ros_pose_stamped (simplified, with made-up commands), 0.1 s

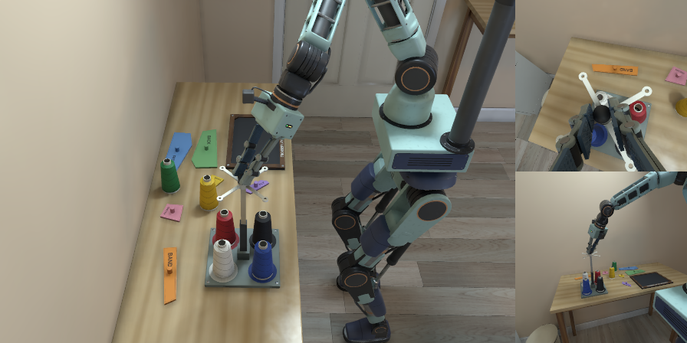R 482 356 307, 46 29 -84, 51 -86 -2, 23. Base. Camera 446 1174 1057, 1 -74 -67, -100 -1 1
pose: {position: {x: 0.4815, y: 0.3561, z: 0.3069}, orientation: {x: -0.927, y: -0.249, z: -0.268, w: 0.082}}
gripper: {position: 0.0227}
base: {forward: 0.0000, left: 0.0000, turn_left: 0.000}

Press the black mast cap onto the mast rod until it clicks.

pose: {position: {x: 0.4816, y: 0.3561, z: 0.3104}, orientation: {x: -0.928, y: -0.249, z: -0.264, w: 0.081}}
gripper: {position: 0.0000}
base: {forward: 0.0000, left: -0.0001, turn_left: 0.000}
